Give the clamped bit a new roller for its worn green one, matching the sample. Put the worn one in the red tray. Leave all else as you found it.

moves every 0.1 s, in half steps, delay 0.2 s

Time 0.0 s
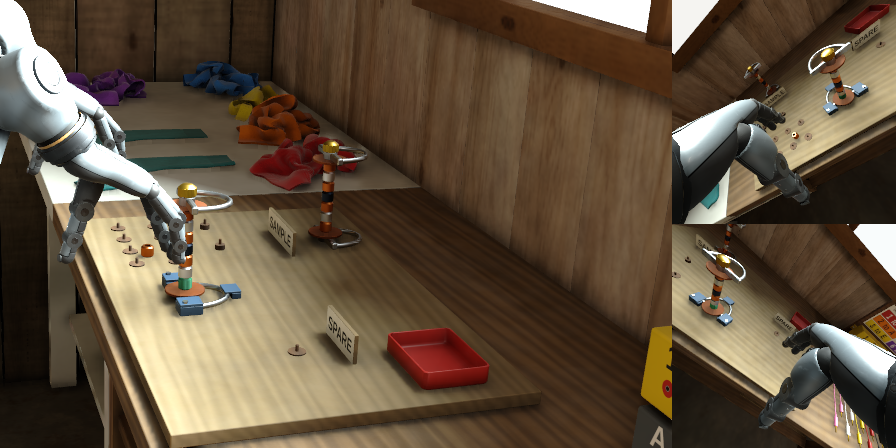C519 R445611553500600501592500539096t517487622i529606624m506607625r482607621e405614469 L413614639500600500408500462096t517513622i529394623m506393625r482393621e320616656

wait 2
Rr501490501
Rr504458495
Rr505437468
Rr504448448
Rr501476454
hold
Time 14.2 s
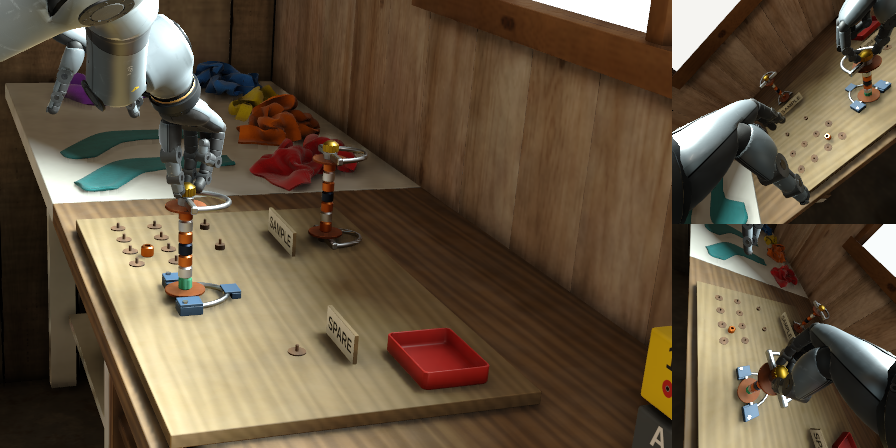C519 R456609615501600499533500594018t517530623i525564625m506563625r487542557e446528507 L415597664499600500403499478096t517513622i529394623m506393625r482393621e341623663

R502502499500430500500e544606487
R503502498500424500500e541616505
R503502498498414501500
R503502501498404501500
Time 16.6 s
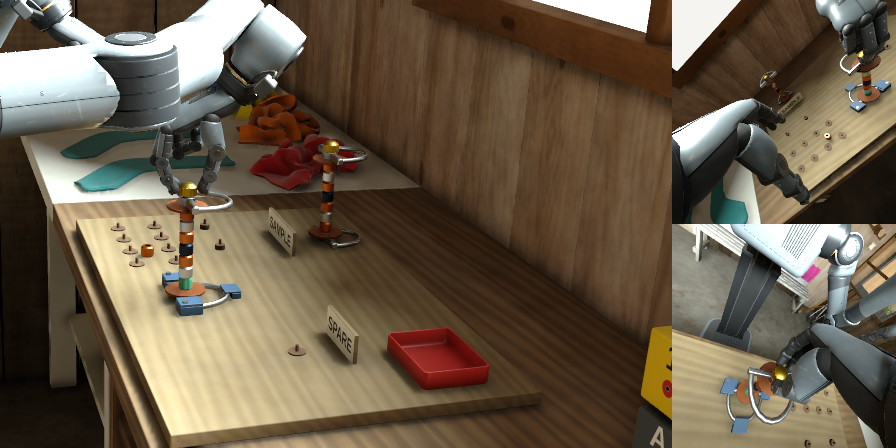C519 R457609616501600500400501506023t517527624i525567625m506565625r487542556e452560535 L415597664499600500403499478096t517513622i529394623m506393625r482393621e341623663

R496500498500608500500r500499505
R496498498503606501500r500498506e491442414
R496498500503598501500t500501500r500498506e479424437
R496498500502588499500r500499505e467402471
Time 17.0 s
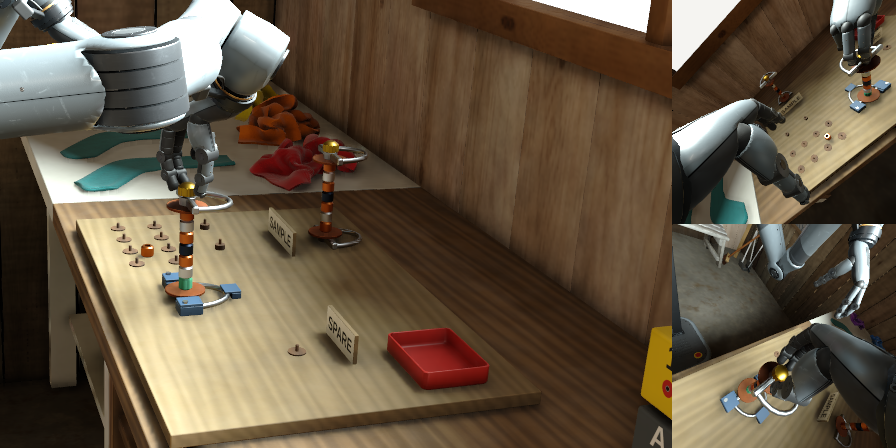C519 R457608615501600499427502568029t517524624i526569625m506568625r487542557e455554514 L415597664499600500403499478096t517513622i529394623m506393625r482393621e341623663

R494500501502580499500r500500504e450378503
R496500500502570499500m500499500e439376524
R497498499500562500500e440398536
R499498498500558500500e450428534
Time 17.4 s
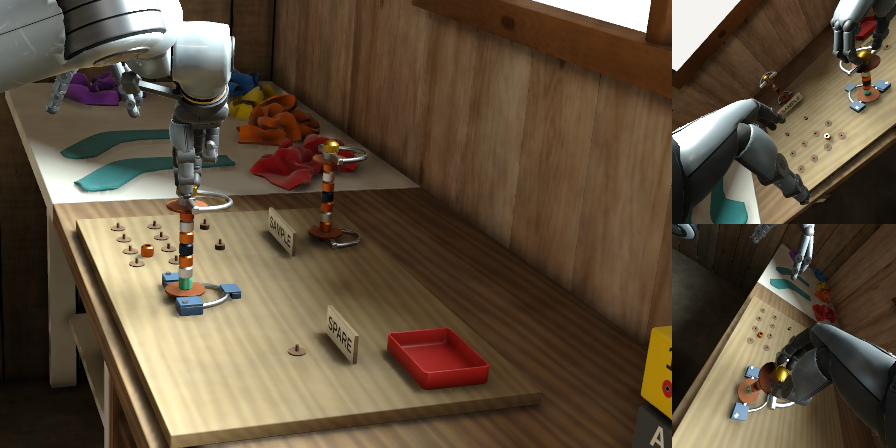C519 R456608615500600499496501600029t517525624i526569625m506570625r487540565e449533507 L415597664499600500403499478096t517513622i529394623m506393625r482393621e341623663

R499500498500562500500
R500500500500574500500e489488521
R501500502500586500500
R501498502500596500500m500500499e483486556
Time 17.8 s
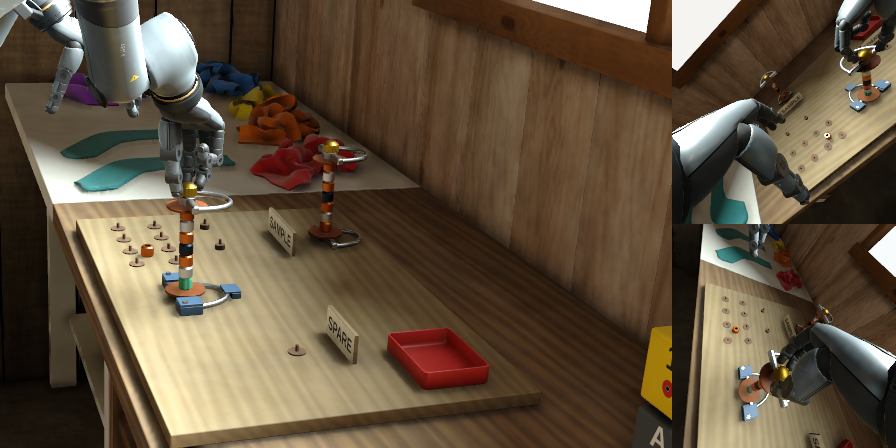C519 R456608615500600499540501591028t517525624i526569625m506569625r487540566e439518513 L414597664499600500403499478096t517513622i529394623m506393625r482393621e341623663

R499498503500604500500
R499496503499606498500e467486590
R501500502499608498500
R501500502499608498500e467510594
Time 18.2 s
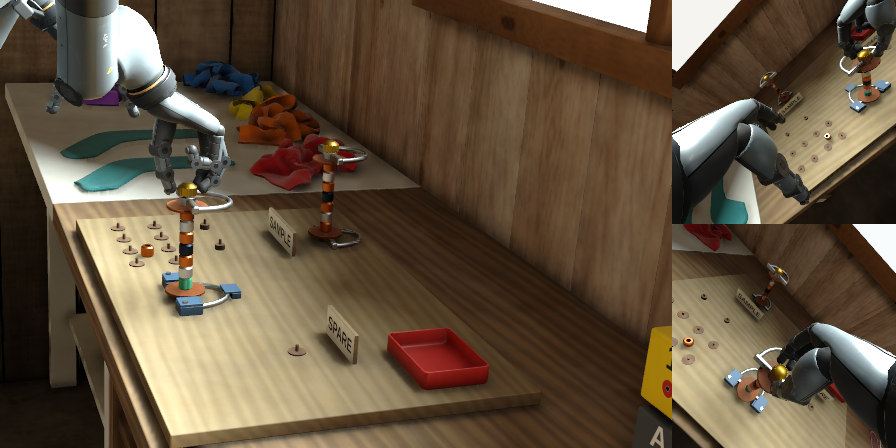C519 R456608615499600500585501553028t517525624i526570625m506569625r487540566e435515524 L415597664499600500403499478096t517513622i529394623m506393625r482393621e341623663

R501500502498608501500
R499500503498608501500
R498504501498606501500e484542576
R497506499498590501500
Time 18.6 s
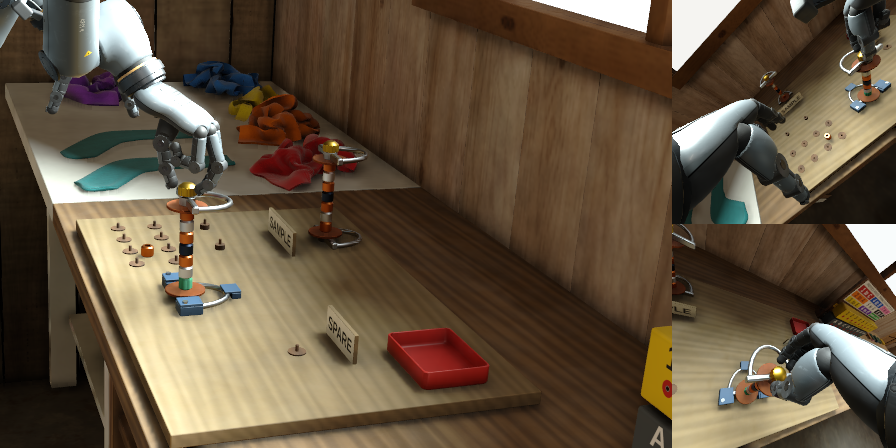C519 R457608615500600501594500466028t517525624i526570625m506569624r487540566e429517543 L415597664499600500403499478096t517513622i529394623m506393625r482393621e341623663

R498504501498566501500
R498502501498538501500
hold
R499500498
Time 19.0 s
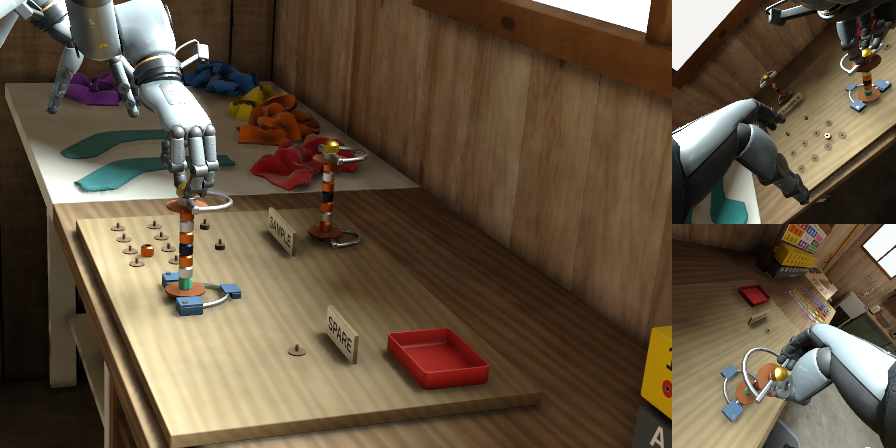C519 R457608616500600500554500416028t517525624i526570625m506569624r487540566e427525555 L415597664499600500403499478096t517513622i529394623m506393625r482393621e341623663

hold
Rt500502500i500497500m500499501
R500500500500498500500t500505500i499494500m500496500
R500502500500494500500m500495500
